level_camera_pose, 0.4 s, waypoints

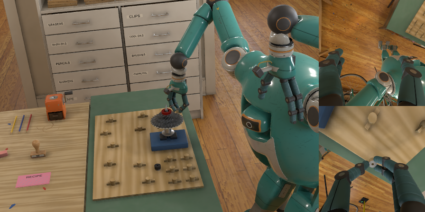R 9 1027 1890, -6 100 6, -72 -8 69, 9, tips 0 -14 145, 12 12 146, -12 12 146. L 269 622 1127, 0 100 0, -42 0 91, 126, tips 0 75 145, 12 -74 147, -12 -74 147. Base. Camera 1092, -3 47 88, 100 7 0
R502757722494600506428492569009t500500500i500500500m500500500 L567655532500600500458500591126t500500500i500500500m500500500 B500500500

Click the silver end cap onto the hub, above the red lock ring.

R499732708494600505428492569000t500509497i500495498m500493498
